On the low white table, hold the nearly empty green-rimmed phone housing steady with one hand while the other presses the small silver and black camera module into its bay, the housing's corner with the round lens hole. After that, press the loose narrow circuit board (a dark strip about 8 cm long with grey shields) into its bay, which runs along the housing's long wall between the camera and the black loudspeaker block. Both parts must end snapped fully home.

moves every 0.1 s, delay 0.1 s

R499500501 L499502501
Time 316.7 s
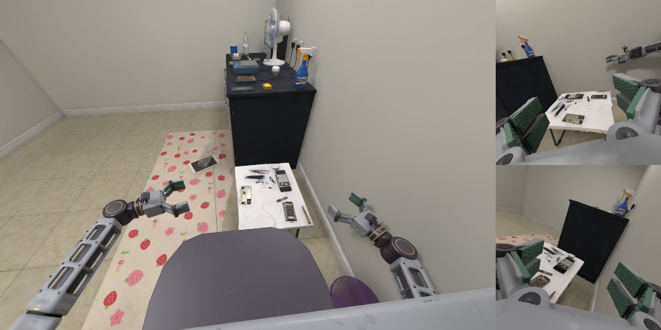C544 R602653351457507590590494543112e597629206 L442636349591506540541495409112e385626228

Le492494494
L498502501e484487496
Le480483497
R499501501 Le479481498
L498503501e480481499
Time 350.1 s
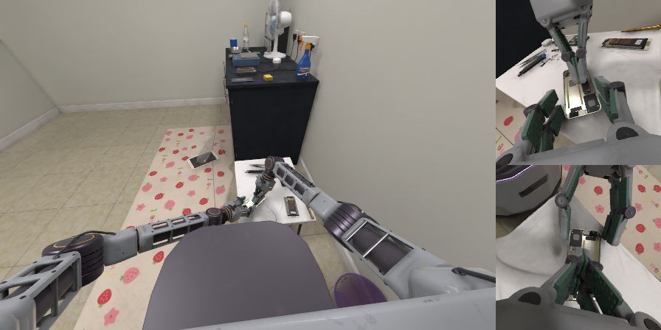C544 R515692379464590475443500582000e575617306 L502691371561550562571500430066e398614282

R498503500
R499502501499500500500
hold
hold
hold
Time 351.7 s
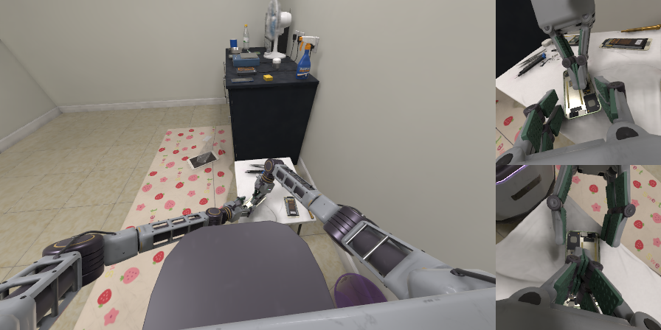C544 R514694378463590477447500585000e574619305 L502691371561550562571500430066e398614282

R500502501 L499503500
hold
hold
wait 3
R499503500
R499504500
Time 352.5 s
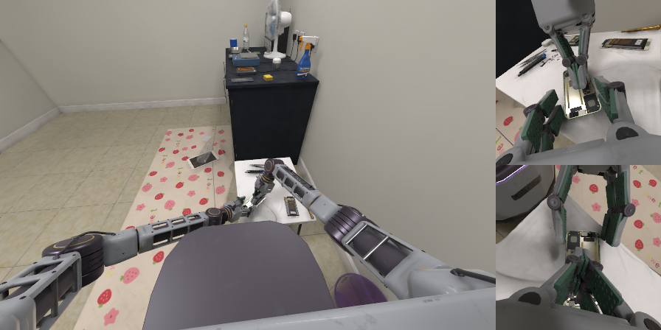C544 R514694378463590477447500585000e574619305 L502691371561550562571500430066e398614282

hold
hold
R500498501 L500503501500500500524
R501492501
R503484503 L500502501
R506479505500500500540
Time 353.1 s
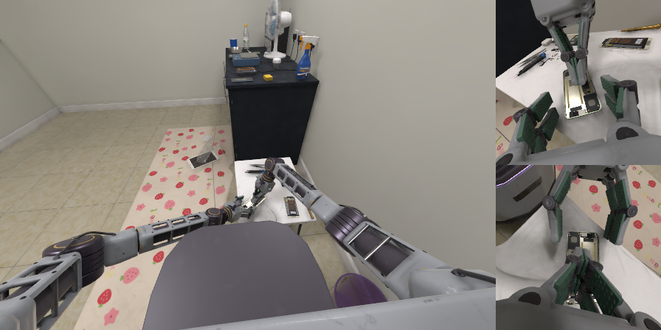C544 R515691378463590477447500585000e576619304 L502692371561550562571500430090e398615282

R508478507500500500540
R511480508500499500540 L499501500
R513482510499499500540 L499497500
R515484511499500500528 L498491500
R513489510 L494481496e485473515
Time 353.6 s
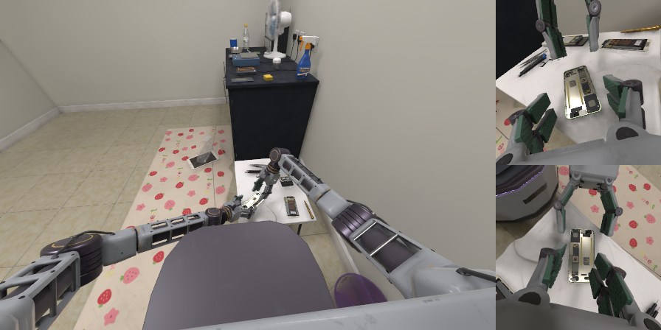C544 R521679382463590477447500585058e580616306 L502690370561550562571500430090e397614282

R510494507 L489474490e478463517
R505497504 L483473485e474461512
R502499503 L480478482e475465506
L482485484e481471504
L486491488e488477505
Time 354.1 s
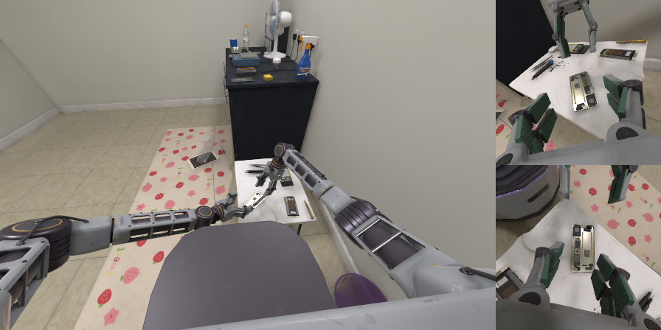C544 R525676385463590477447500585060e582614308 L494676363561550562571500430090e385599285

L492496493e494483506
L496499497e499488507
R500502501
hold
hold
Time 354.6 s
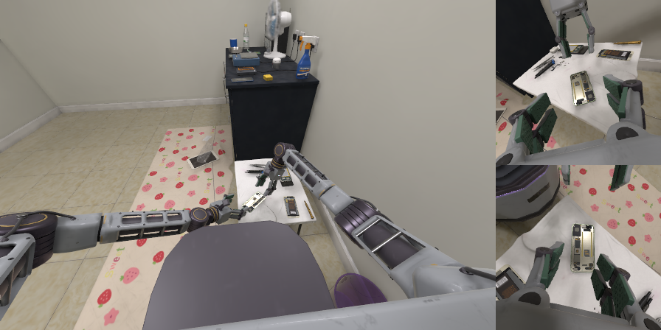C544 R525676385463590477447500585060e582614308 L492674360561550562571500430090e381593285

hold
R494505498500500500460 L504505506500500500496
R488510494500500500460 L510510511
R483517491500500500460 L516516516
R480521490500500500460 L519521518500499500500
R481526490500500500476 L519527517
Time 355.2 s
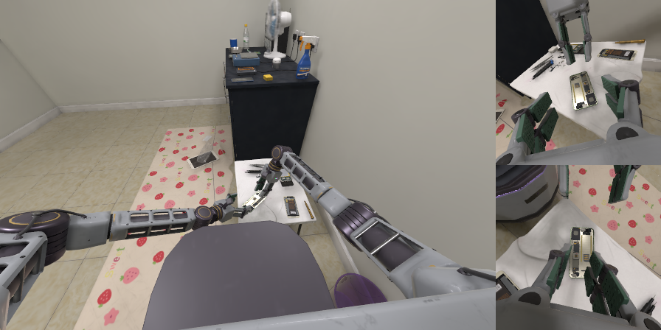C544 R521679382463590477447500585024e581616306 L496677364561550562571500430086e386596288

R485528492 L515529514
R491525496 L509525509
R496518499 L504518504
R498511500 L501512501
R499507500 L500508500
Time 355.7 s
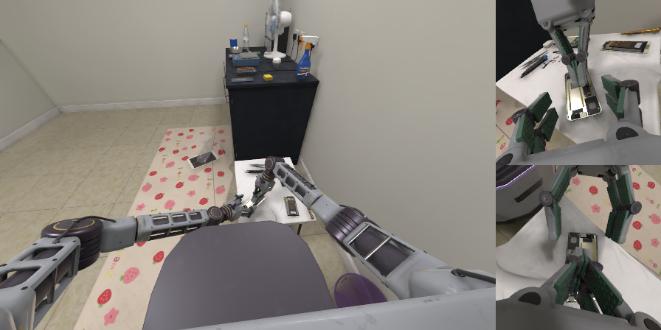C544 R514691378463590477447500585000e575619304 L502690370560550562572500430086e397607289

L499505501
R499502502 L499504501
hold
hold
L500502501500500499475
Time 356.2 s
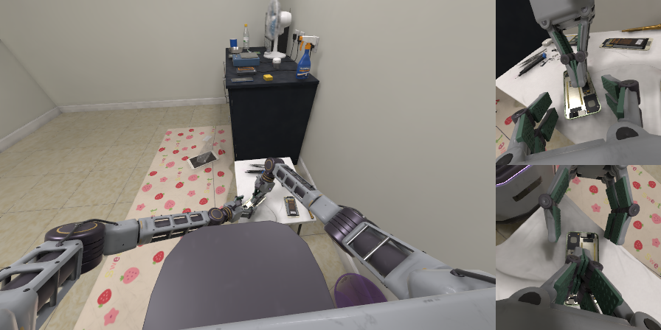C544 R514692378463590477447500585000e575619304 L502691370560550562572500430086e398608288

hold
L499502500500500500500
hold
L500502501
hold
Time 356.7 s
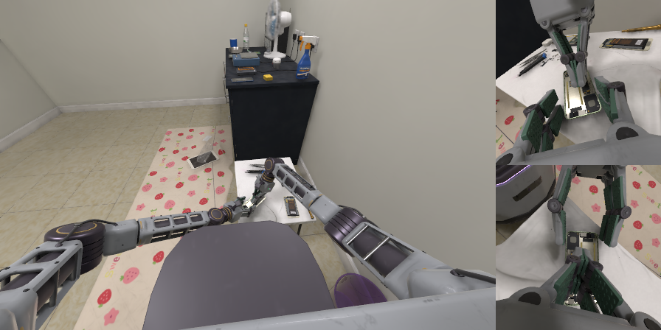C544 R514692378463590477447500585000e575619304 L502691370560550562572500430066e398608288

L500502501500500500493
L499502501500500500504
hold
hold
hold
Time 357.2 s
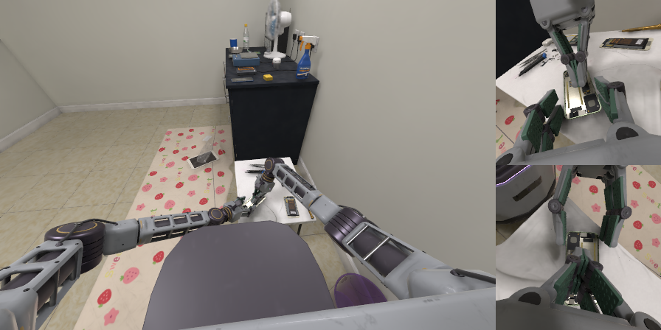C544 R514692378463590477447500585000e575619304 L502691370560550562572500430066e398608288

hold
R499503501
R500504500499500499500
R500505500
R499506501
R499506501
R499505501
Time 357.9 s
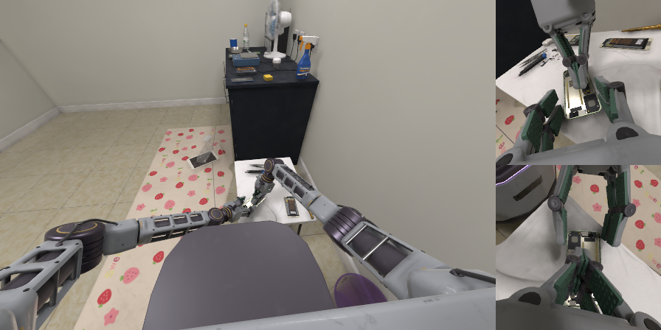C544 R514694378463590476447501585000e574619304 L502691370560550562572500430066e398608288

R499505501
R499506501
R499507501
R499509501
R499510501
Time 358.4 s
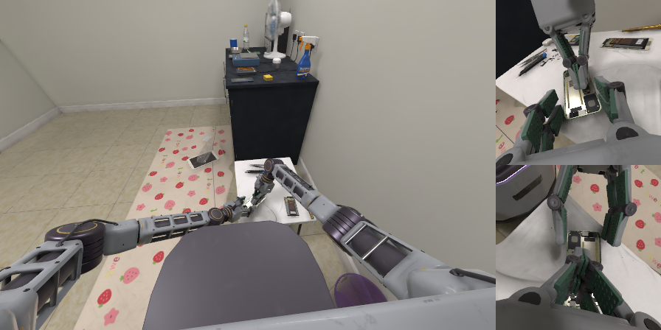C544 R514694378464590476447501585000e574619305 L502691371560550562572500431066e398609288

R499502501 L499503501
hold
hold
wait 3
R500505500
R500507500
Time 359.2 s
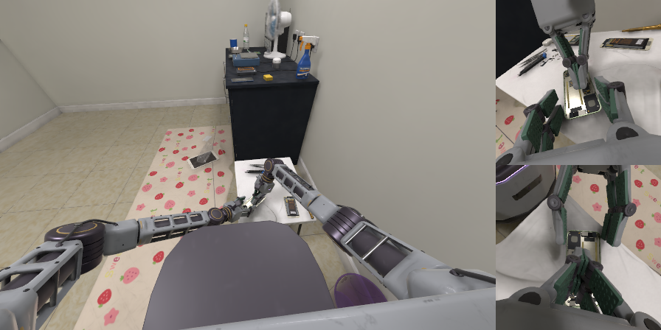C544 R514694378463590477447500585000e574619305 L502691371560550562572500430066e398609288

hold
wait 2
R500501501
R501495501
R503485503
R506478505500500500540
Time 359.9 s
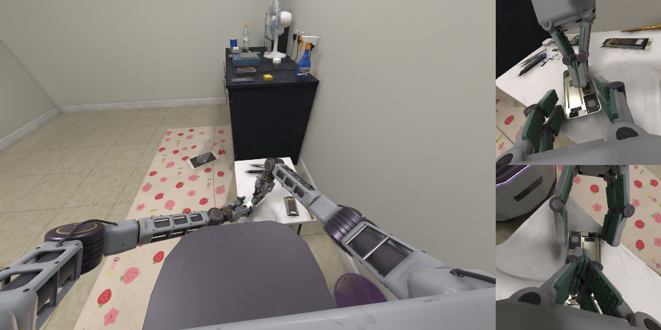C544 R515692378463590476447501585000e574619304 L502691371560550562572500430066e398609288

R509478507500500500540
R511480508500500500540
R514482510500499500540
R515485511499499500532
R512489510499500500500
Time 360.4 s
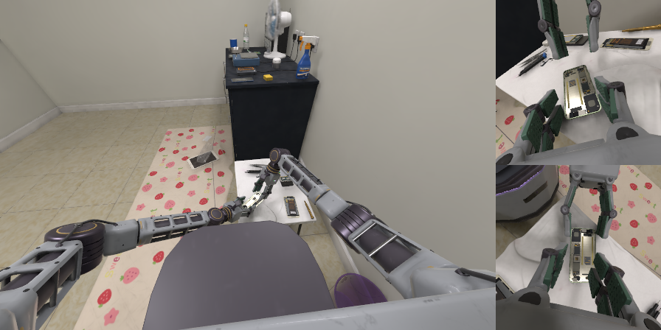C544 R521680382463590477447500585055e579617306 L502691371560550562572500430066e398609288

R510493507
R506497505
R502500503
R500501502
hold
L499503500
hold
